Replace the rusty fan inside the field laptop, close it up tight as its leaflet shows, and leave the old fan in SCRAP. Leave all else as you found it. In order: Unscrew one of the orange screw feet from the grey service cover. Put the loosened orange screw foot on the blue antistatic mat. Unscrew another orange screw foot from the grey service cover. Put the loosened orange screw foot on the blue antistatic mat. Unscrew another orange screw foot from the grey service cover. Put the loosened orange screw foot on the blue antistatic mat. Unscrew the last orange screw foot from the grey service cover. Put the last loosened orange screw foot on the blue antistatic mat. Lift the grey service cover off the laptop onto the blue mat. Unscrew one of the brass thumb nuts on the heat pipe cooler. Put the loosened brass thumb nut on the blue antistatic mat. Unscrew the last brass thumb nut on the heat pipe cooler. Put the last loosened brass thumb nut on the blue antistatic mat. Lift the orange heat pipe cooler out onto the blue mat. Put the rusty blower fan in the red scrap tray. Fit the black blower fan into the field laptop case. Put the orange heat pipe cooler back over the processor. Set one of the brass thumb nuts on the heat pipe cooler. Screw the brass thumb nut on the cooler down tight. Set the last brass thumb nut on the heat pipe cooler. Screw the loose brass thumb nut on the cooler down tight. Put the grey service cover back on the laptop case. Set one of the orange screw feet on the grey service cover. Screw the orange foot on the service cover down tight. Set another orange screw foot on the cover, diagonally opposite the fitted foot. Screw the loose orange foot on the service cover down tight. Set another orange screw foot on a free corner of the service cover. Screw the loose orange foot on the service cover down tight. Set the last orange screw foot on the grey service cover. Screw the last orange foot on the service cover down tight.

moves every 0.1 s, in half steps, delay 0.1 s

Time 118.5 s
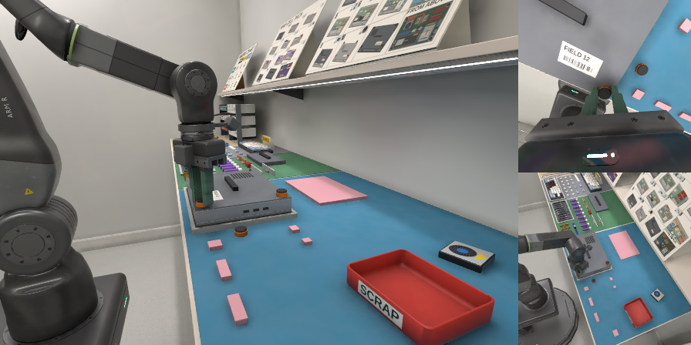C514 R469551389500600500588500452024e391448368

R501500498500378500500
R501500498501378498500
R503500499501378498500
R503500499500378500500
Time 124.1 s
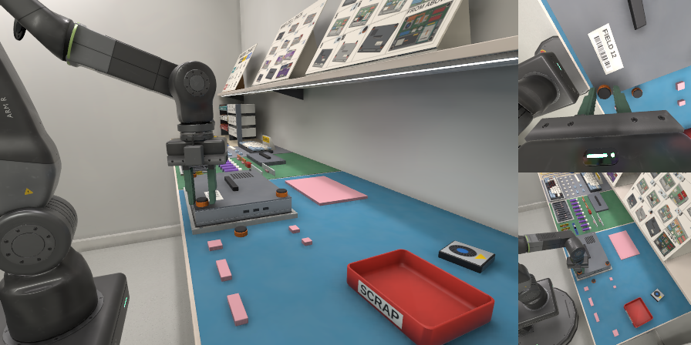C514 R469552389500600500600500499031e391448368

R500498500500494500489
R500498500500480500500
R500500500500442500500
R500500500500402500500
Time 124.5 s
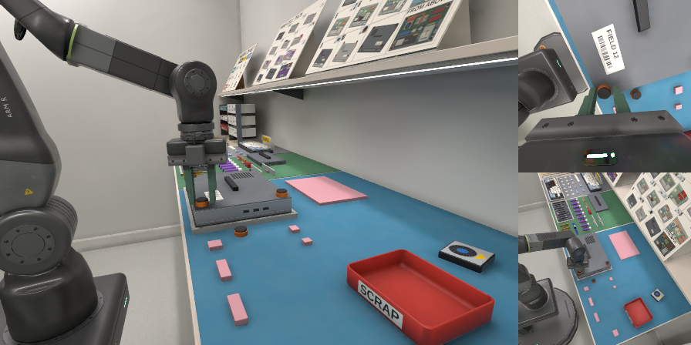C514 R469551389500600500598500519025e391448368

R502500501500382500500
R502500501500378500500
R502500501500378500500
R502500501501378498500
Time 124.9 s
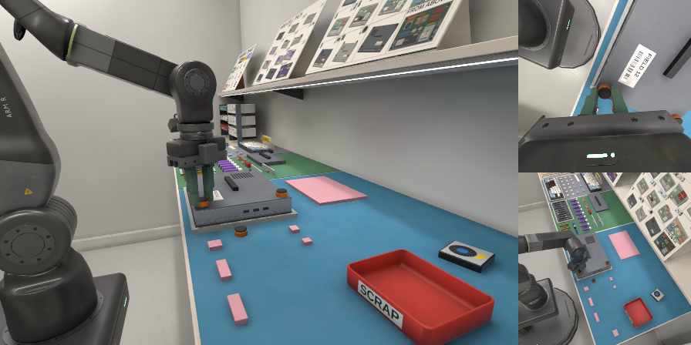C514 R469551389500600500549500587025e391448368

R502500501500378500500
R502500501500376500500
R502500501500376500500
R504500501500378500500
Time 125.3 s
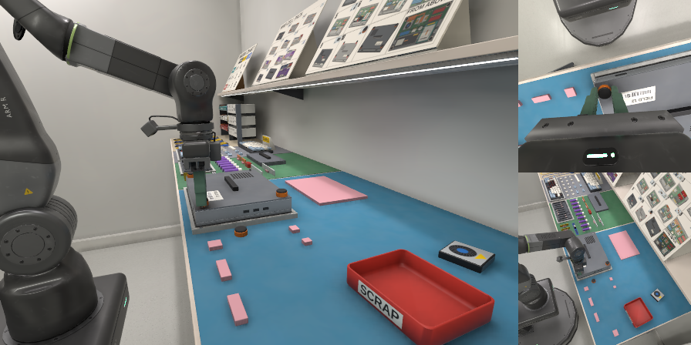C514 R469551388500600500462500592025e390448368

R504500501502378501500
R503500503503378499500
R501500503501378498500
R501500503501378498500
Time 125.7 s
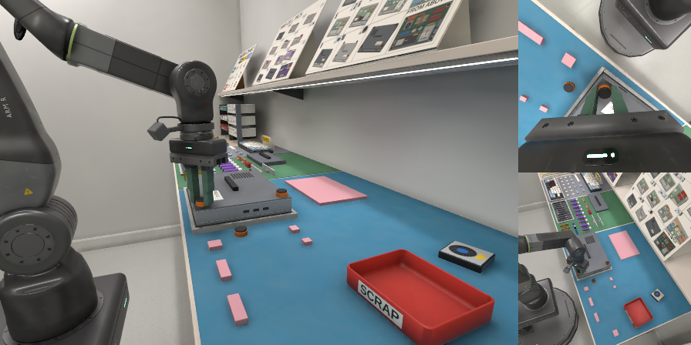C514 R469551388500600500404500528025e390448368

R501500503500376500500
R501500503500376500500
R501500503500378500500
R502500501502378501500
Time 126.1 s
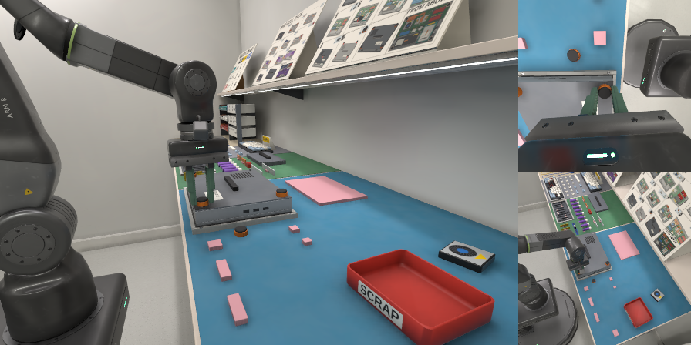C514 R469551389500600499418500443024e391448368

R502498501502378501500
R500496500501378498500
R499496502501378498500
R500496500500386500500
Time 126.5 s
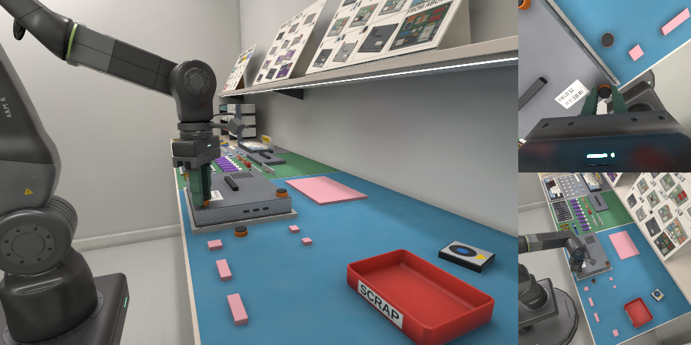C514 R469551389500600500494500400024e390448367

R502498501500428500500
R500498500500472500500
hold
hold
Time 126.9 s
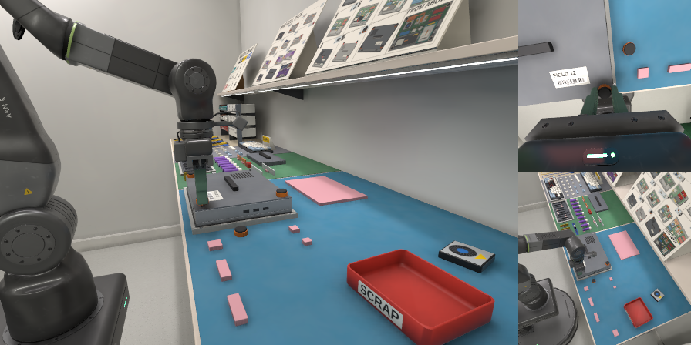C514 R469550389500600500526500404024e390448367

R504488499500524500500
R516476497500548500500
R541478493500562500500
R566488488500566500500
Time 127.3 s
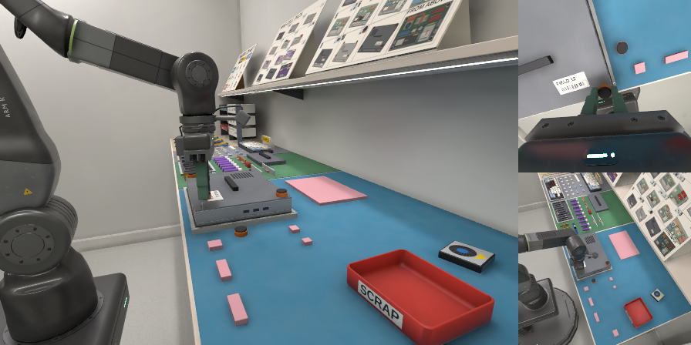C514 R473547388500600500498500400024e392448368

R588496485500570500500
R600502483500570500500
R593520482500570500500
R577538485498570499500
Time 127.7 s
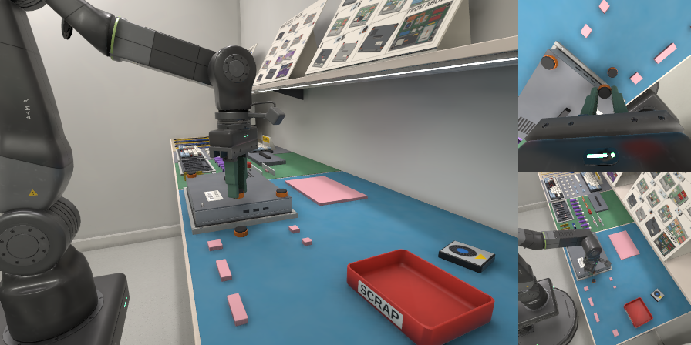C514 R492548384499600501449500414024e410449375

R552552491499570497500
R529558496501570498500
R510552497501570498500
R503542499500566500500
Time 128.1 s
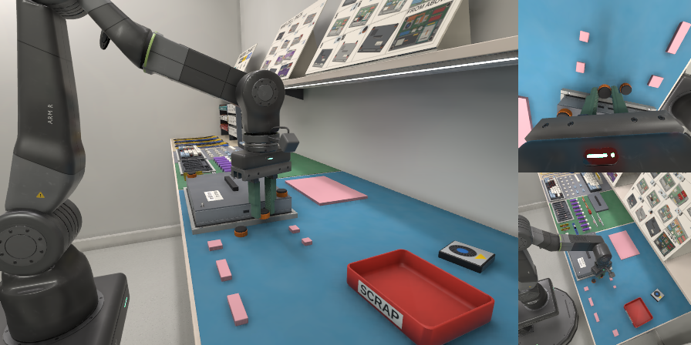C514 R500559383500600500413500451024e422452378

R500530500500544500500
R497520501500520500500
hold
R498502499
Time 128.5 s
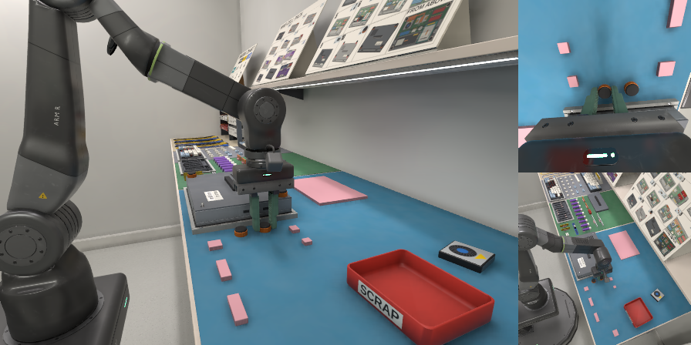C514 R500564383500600500405500470024e424452378

R498500499
hold
R498500499500500500512
hold
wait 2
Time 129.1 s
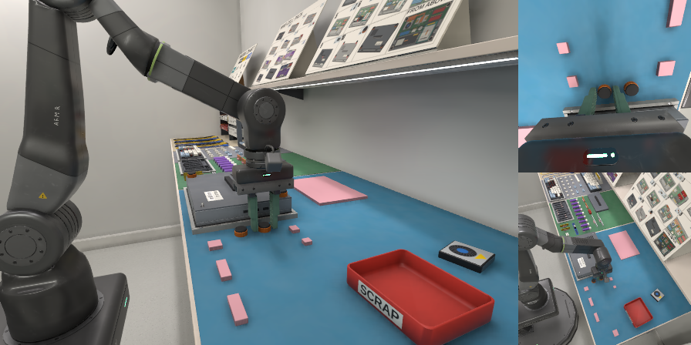C514 R500564383500600500404500470036e424453378

R500496500500504500500
R500482500500524500500
R497464501500548500500
R491444507500566500500
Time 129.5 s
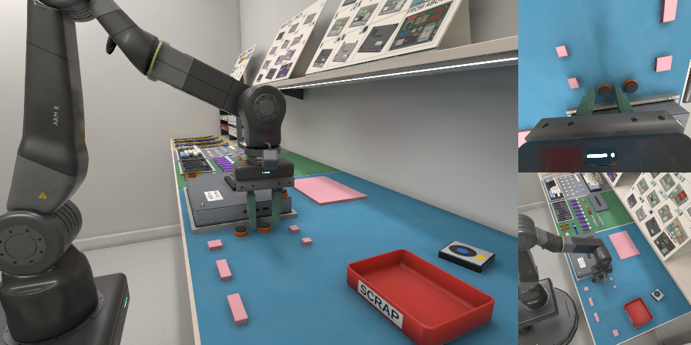C514 R500561383500600500401500488036e423452378

R483430519500572500500
R464436547500574500500
R445452572500576500500
R430474588500576500500
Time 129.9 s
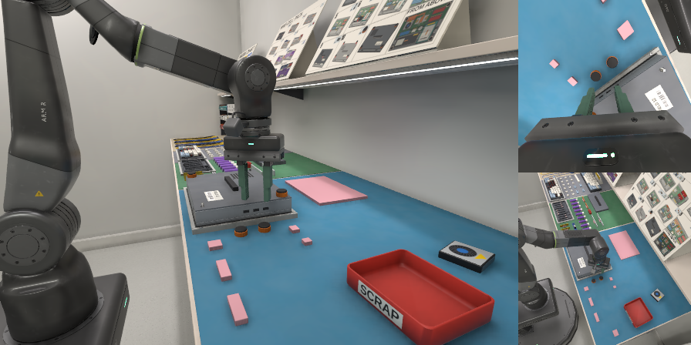C514 R493548392501600500409500541036e411450376

R427492593499576502500
R425500596499576502500
R425502596502578501500
R425502596503578499500
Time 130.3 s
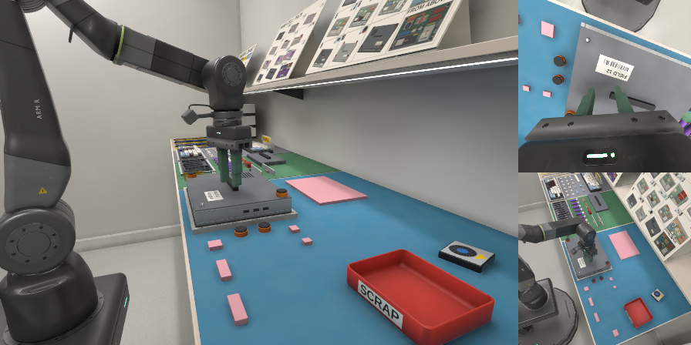C514 R478547412500600499445501583036e403449376

R425502596502576501500
R426500595502576501500
R427500591502576501500
R434502585502576501500
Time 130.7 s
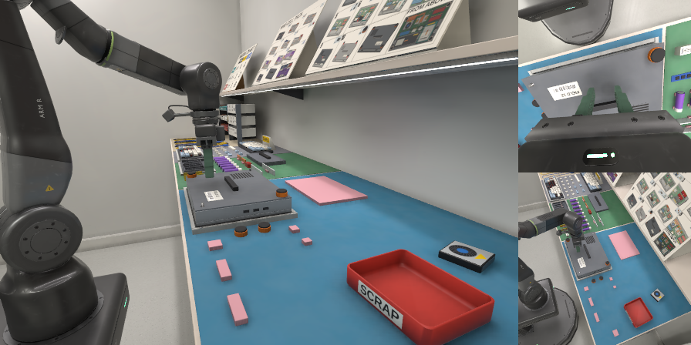C514 R462547432501600499498501600036e400448376

R441504577501576503500
R451504565502576501500
R459508555502576501500
R469516538502576501500
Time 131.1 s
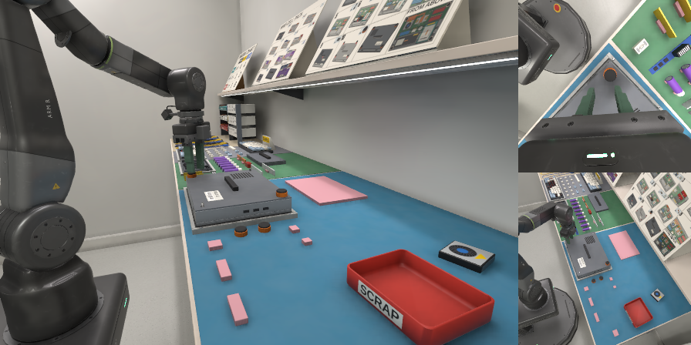C514 R451548447501600499551500586036e401449381

R482522521502572501500
R493522508502546501500
R499516502500518500500
R500508500500504500500
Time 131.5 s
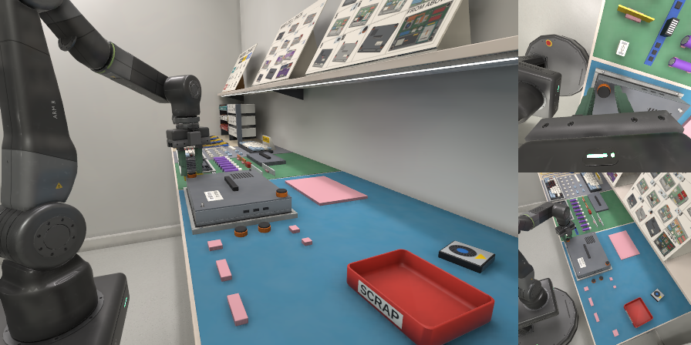C514 R449552450500600500578500563036e402449384

hold
hold
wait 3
R501498496
hold
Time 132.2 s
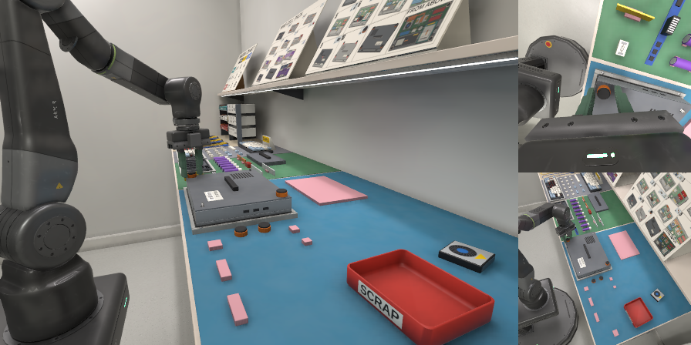C514 R449552450500600500578500563036e402449384

hold
hold
R500500500500494500479
R500500500500482500500
R500500500500444500500
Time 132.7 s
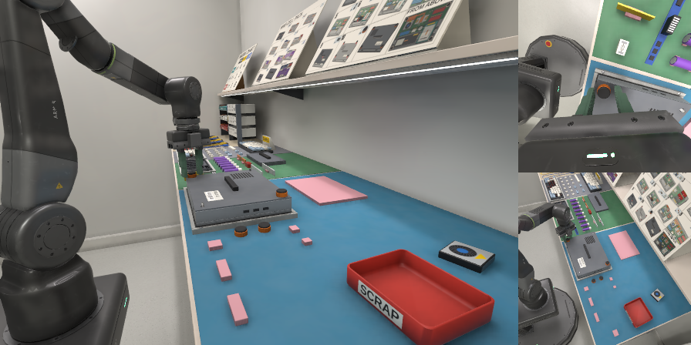C514 R449552450500600500576500566036e402449384

R501498498500402500500
R502498501502380501500
R502498501502376501500
R502498501500378500500
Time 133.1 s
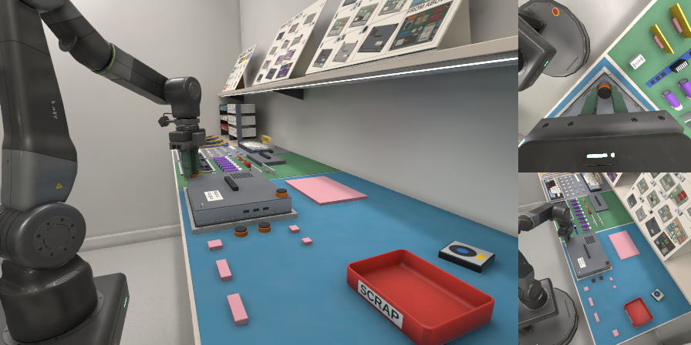C514 R449552449500600500516500599025e402449384

R502498501500378500500
R502498501500376500500
R502498501500376500500
R502498501502376501500
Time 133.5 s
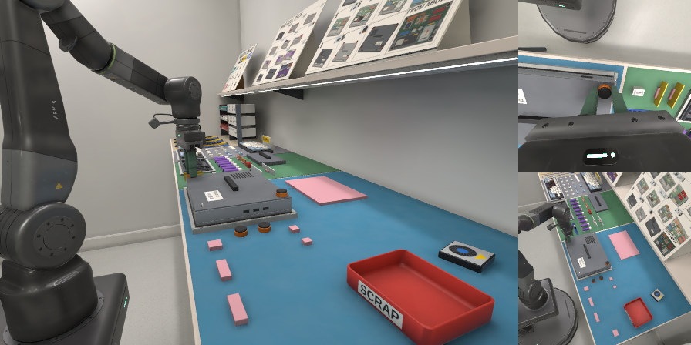C514 R449552449500600499433500574025e402449384

R502498501502376501500
R502498501502378501500
R502498501502378501500
R502498501500376500500
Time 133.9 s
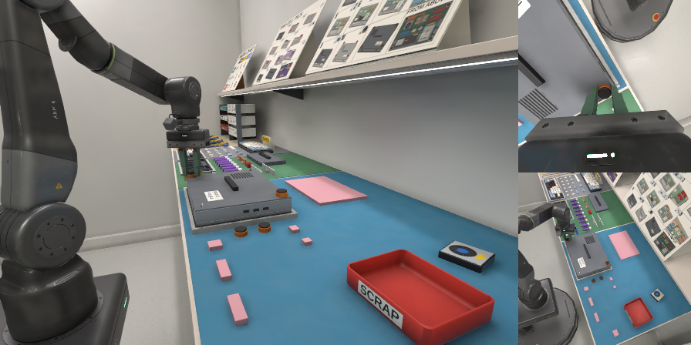C514 R449552449500600500400500494025e401449384

R502498501500376500500
R502498501500378500500
R502498501500378500500
R502498501499376502500
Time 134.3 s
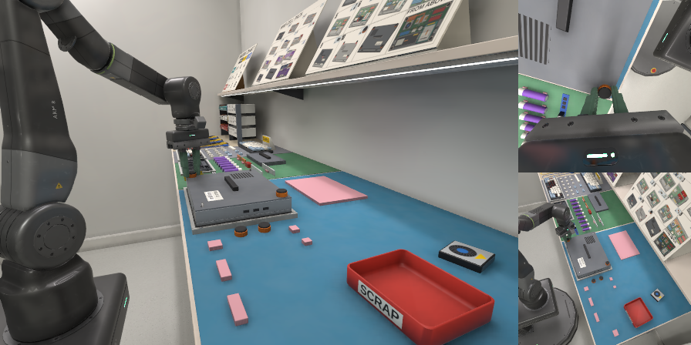C514 R449552449501600500442500418025e401449383

R502498501499376502500
R502498501500378500500
R502498501500378500500
R502498501500376500500
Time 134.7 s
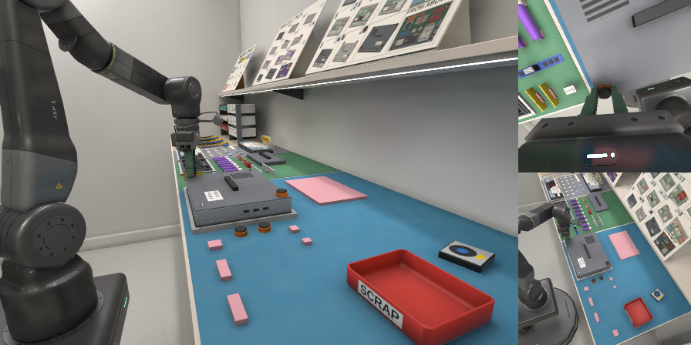C514 R449552449500600500528500404025e402449384

R502498501500384500500
R502498501500426500500
hold
hold
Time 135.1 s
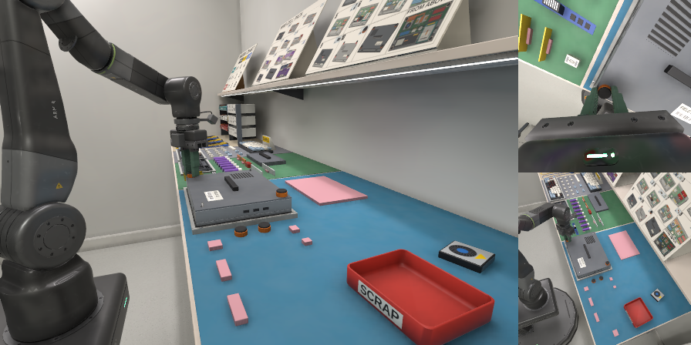C514 R449552449500600499581500441025e402449384

hold
R502498501503506499510
R502498501503518499507
R502498501500558500500
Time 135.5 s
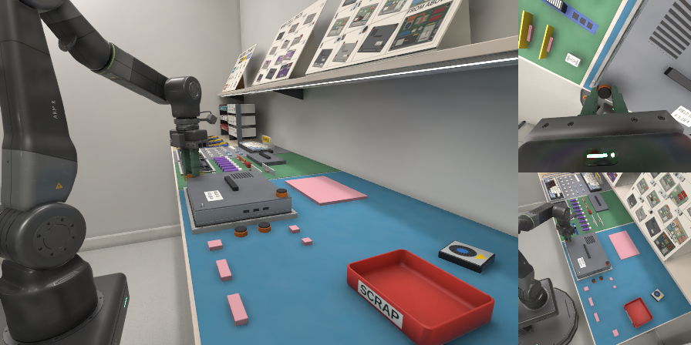C514 R449552449500600500578500437025e401449383

R502498501500598500500
R501500498500620500500
R501500498500622500500
R500498500500622500500
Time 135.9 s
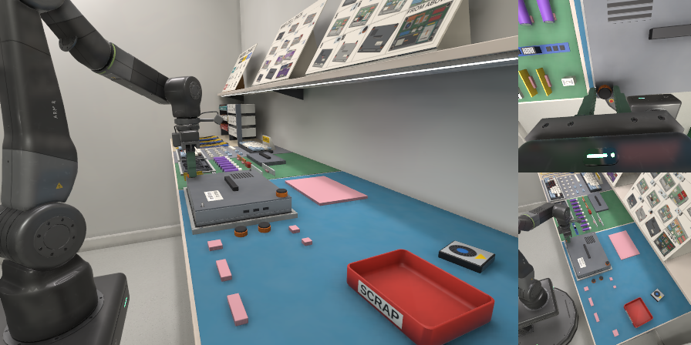C514 R449552449500600500509500400032e402449384

R500498500500622500500
R501500498500622500500
R501500498500622500500
R498500499500622500500
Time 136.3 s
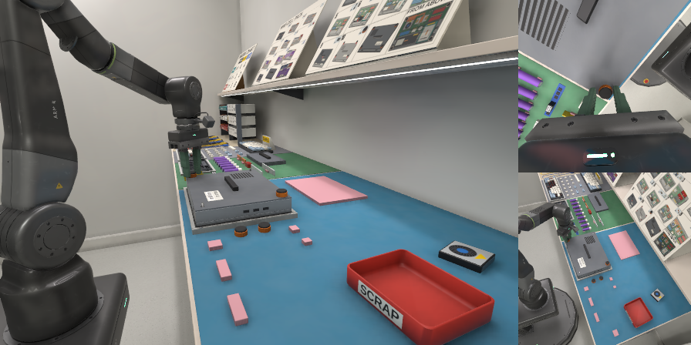C514 R449552450500600500428500431032e402449384

R498500499500622500500
R501500498500622500500
R501498498500622500500
R501498498500622500500
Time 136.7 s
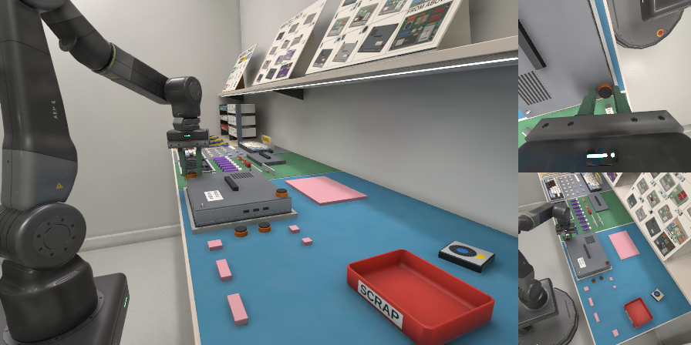C514 R449552450500600500401500513032e402449384

R500500500500622500500
R500500500500622500500
R500500500500622500500
R501498498500622500500
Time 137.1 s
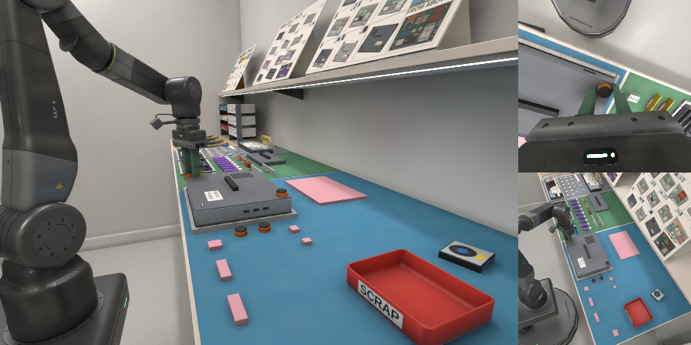C514 R449552450500600500448500586032e402449384

R501498498500622500500
R499500497500622500500
R499500497502622501500
R500500500502622501500
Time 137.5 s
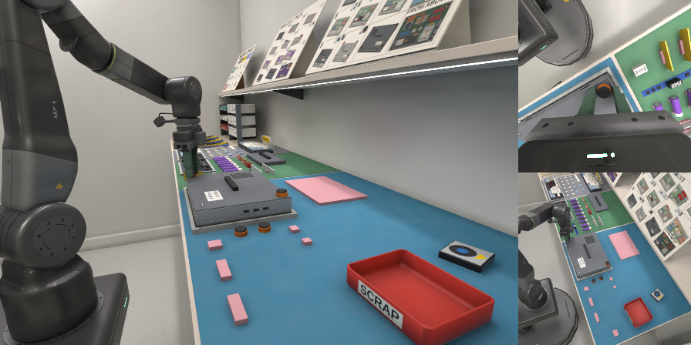C514 R449552450500600500534500594032e402449384

R500498500500622500500
R500498500500622500500
R501500498500622500500
R501500498500622500500
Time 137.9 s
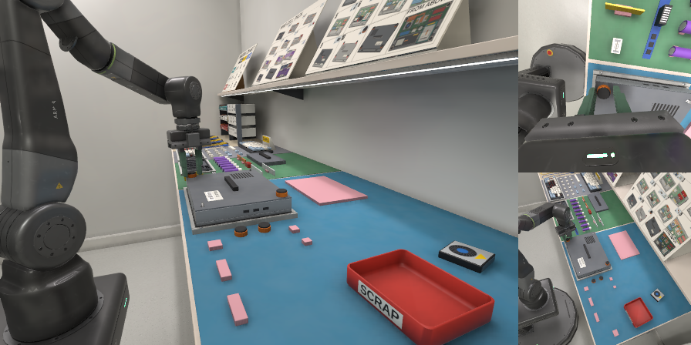C514 R449552450500600500595500532032e402449384

R501500498500612500500
R498498499500572500500
hold
hold
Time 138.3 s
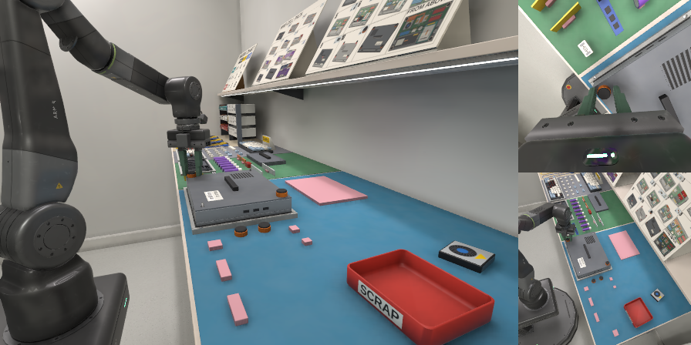C514 R449552450500600500598500478032e402449384

R501500498
R501500498500500500489
R501500498500494500500
R501500498500480500500
R501498498500440500500
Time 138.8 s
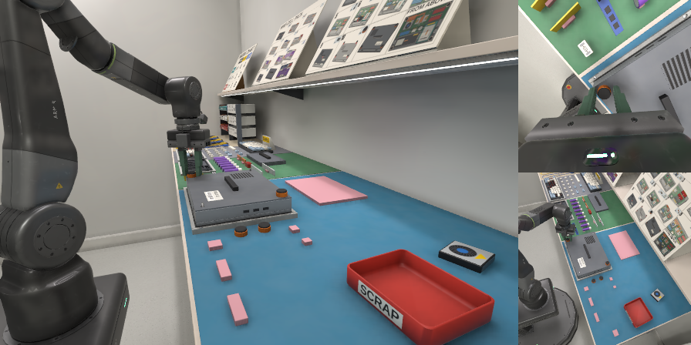C514 R449552450500600500599500484032e402449384

R500498500500402500500
R500498500500384500500
R499500497500380500500
R503500499503378499500
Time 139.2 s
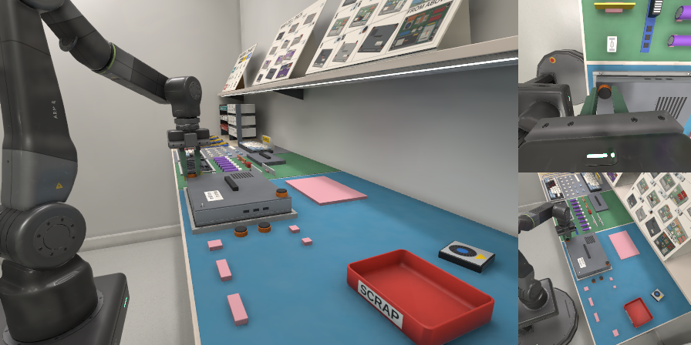C514 R449552449500600500581501559025e402449384

R503500499501378498500
R503500499501378498500
R503500499500378500500
R503500499500378500500
